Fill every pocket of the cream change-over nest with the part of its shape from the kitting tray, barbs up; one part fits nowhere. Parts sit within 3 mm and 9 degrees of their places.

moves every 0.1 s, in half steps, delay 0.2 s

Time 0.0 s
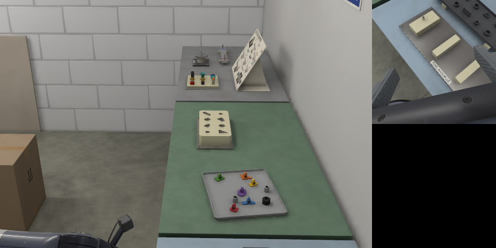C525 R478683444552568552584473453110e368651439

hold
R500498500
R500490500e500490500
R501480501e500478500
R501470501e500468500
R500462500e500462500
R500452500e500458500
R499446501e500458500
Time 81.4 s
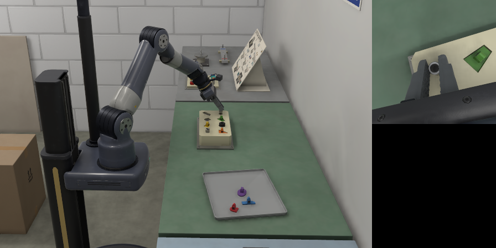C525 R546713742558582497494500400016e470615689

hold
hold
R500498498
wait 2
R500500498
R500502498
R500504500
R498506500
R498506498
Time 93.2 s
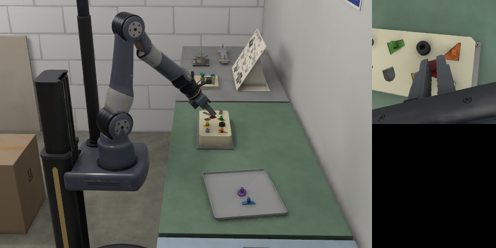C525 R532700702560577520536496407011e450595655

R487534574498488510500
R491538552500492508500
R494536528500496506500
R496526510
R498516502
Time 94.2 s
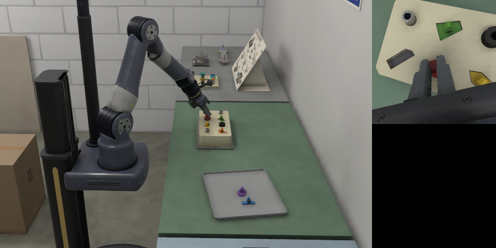C525 R529713727548584525547500412011e461602671

hold
hold
R498498496
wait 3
R500500496
R500502498
R498506498
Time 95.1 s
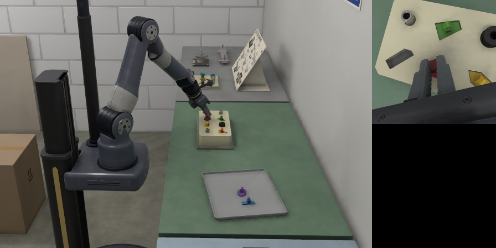C525 R529713727547584525547500412011e461602671

R498506498
R498506498
R500506498
R500506498
R500508498
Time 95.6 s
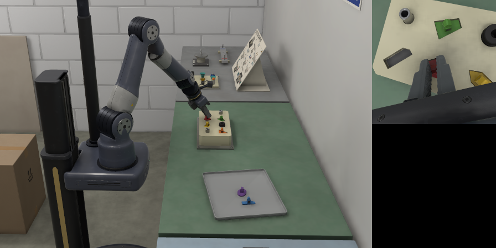C525 R529715727547584525547500412011e462602671

R500506498
R498504498
hold
hold
hold
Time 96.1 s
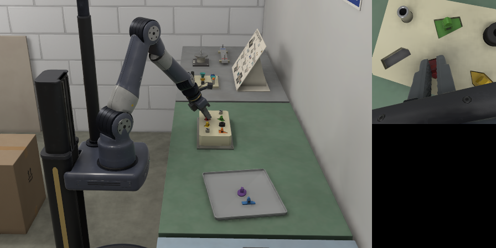C525 R529716727548584525547500412011e463603672

R500502498500500500513
hold
hold
hold
hold
hold
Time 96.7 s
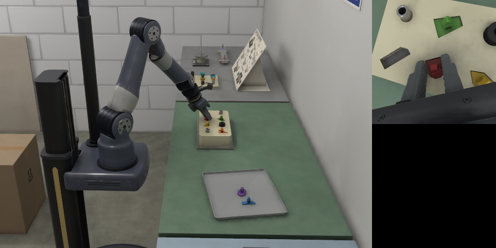C525 R529717727548584525547500412024e463603673

R498488496
R500478492500500498500
R504466480502502496500
R507456464504502492500
R509454440504502490500
R513458420502504488500
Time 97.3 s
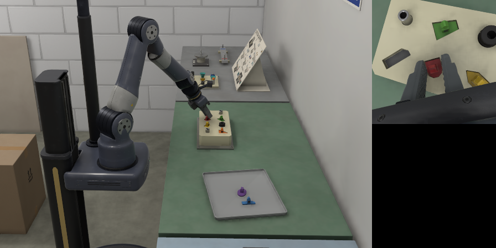C525 R529713725549583525547500411024e460601669

R516468406502506486500
R516476398502506488500
R514482394502508490500
R514486394500510490500
R514488392500512492500
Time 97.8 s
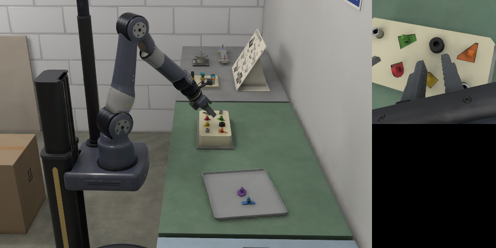C525 R533703703559577525543497410024e452595655

R516490392502514494500
R516492394502514494500
R516492394500514494500
R516494396500516496500
R514496396500516498500
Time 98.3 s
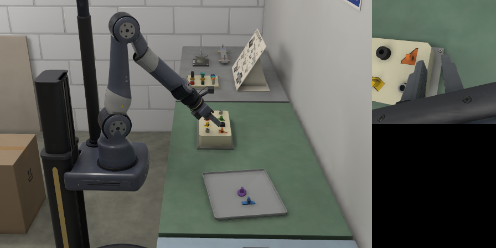C525 R536700673567572519533495406024e446593646

R516496394502516500500
R516498394502514502500
R516500394500514502500
R516502394500514502500
R516506392500514502500
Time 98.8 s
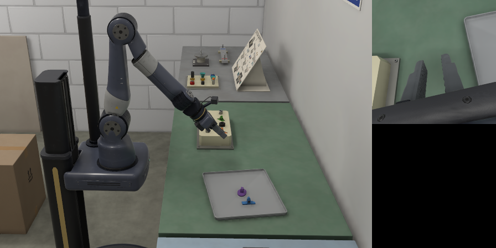C525 R540700644570570511519496402024e446593640

R516508394500512504503
R516510396500510504500
R516512396500508506500
R516516396500506506500
R516518398500504508500
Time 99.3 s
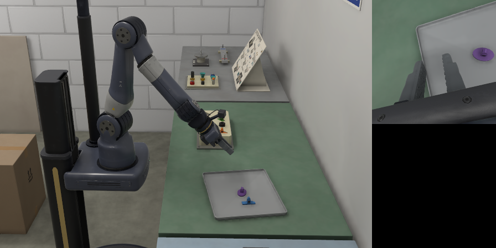C525 R544702614569572504508497400027e453595633

R518526400500502510500
R518532406500500510500
R517540418500498512500
R515542434500498512500
R511536454500498510500
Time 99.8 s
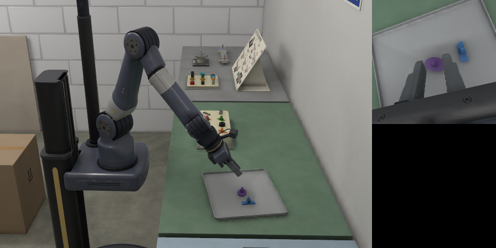C525 R549708586562578503506499400027e465601618

R506528474500496508500
R502514490
R500504498
hold
hold
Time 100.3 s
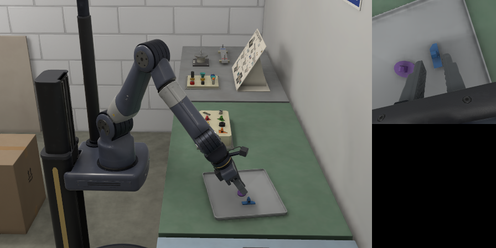C525 R551717575555583505509500400027e473608609

hold
hold
R500498502
R500498504
hold
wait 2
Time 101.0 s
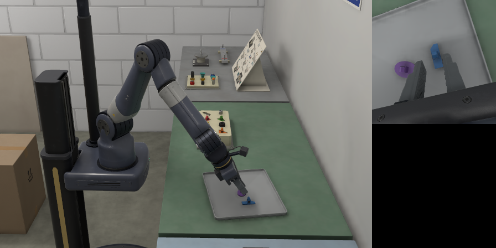C525 R551717575555583505509500400027e473608609

R506506502
R514516502
R522526502
R524534504
R520534504
R512528502
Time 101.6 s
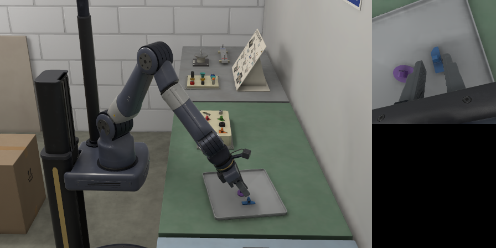C525 R554721576555583505509500400027e476610608

R504518500
R500508500
hold
R498500500
R498500500500500500473
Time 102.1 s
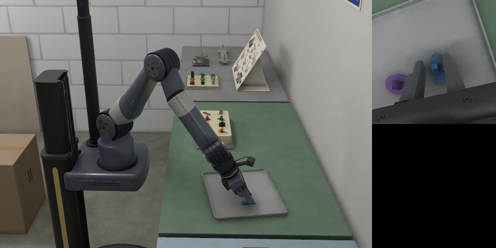C525 R558727576555583505509500400027e481614606

hold
hold
hold
hold
hold
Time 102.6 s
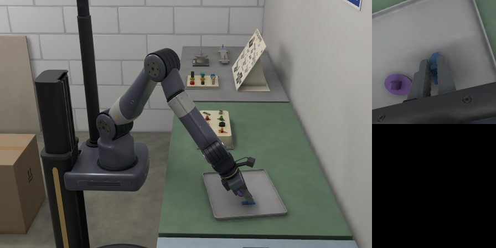C525 R558728576555583505509500400011e481615605

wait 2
R498490502
R498478504
R498460510500504496500
R498444520498510492500
R497438540498514490500
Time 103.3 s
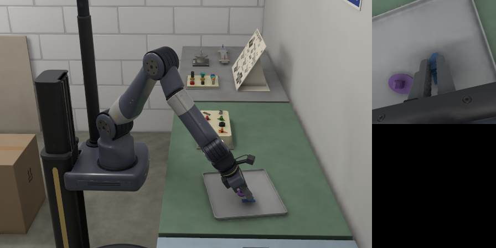C525 R557725577556583505509500400011e480613606

R493438560498518488500
R489446576498518486500
R485456588498518488500
R484466594500516490500
R482472598500514490500
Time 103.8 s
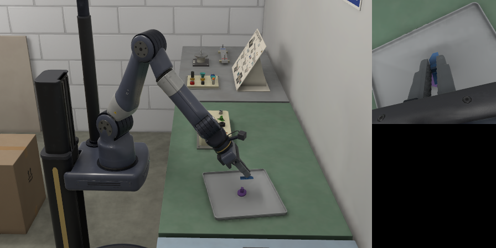C525 R556709592564576494493498400011e470603620

R482478598500512492500
R482480596500510494500
R483484590500506494500
R483488586500504496500
R483488588500506496500
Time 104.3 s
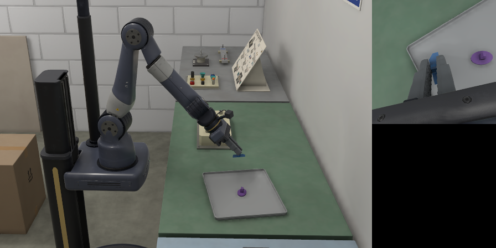C525 R552702619569571485481498402011e459596636

R484488594500506496500
R482490600502504496500
R482492600502504498500
R482492600500504498500
R482494600500504498500
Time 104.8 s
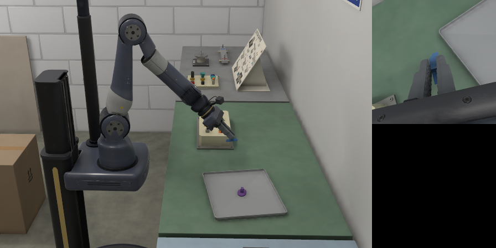C525 R547699646571568482475499403011e453594645

R482496600502506500500
R484498598502508500500
R484498600502510500500
R482498600502512502500
R480500600504514502500
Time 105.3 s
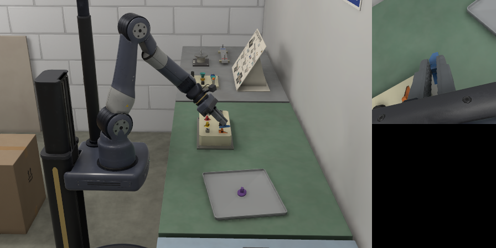C525 R543698674570567477469500405011e454596655

R480502598504516502500
R480504600504518504500
R480506600506520506500
R480508598506522508500
R478508598508522508500
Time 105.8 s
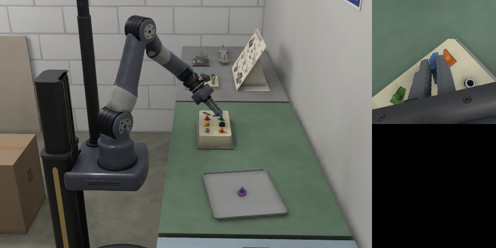C525 R537699703564570469454502411011e458601671

R478512596508524510500
R478518596508526512500
R477526588508524512500
R479532576508520512500
R483536554506516512500
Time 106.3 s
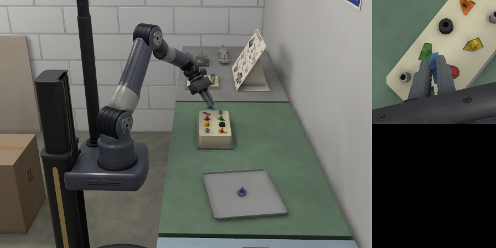C525 R532703730548578461435503424011e464612690

R491536532502510508500
R496528514502504504500
R498518502
R498510498
R500504498500500500500
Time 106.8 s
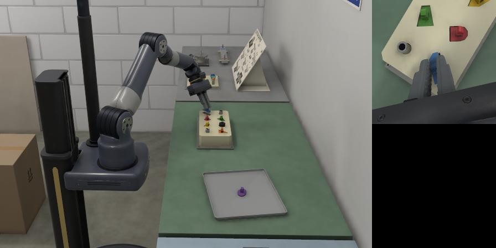C525 R529712742538583459427500432011e468624701

R500500498
hold
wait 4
R500498496
R500498494
hold
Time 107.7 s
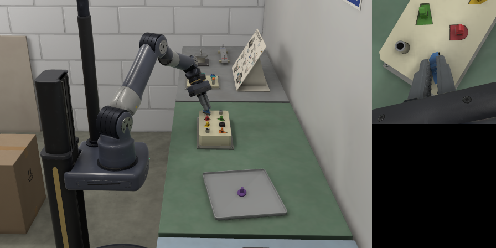C525 R529713741538583459427500432011e468624701

hold
R498500498
R498502500500502500500
R498502500
R498504500
R498506498
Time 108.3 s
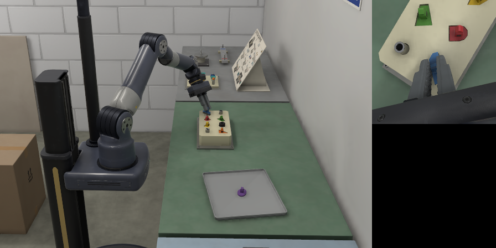C525 R529713741538583459427500432011e468624701

R498508498
R500508498
R500508498
R500506498
R498504498
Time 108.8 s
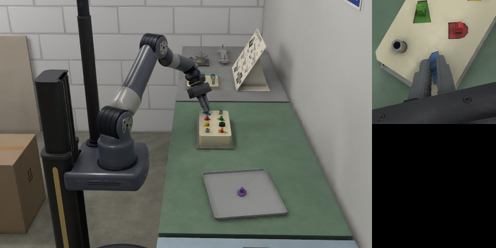C525 R528715741538583459426500432011e469625702

R498504498
hold
hold
R498502498500500500513
hold
hold
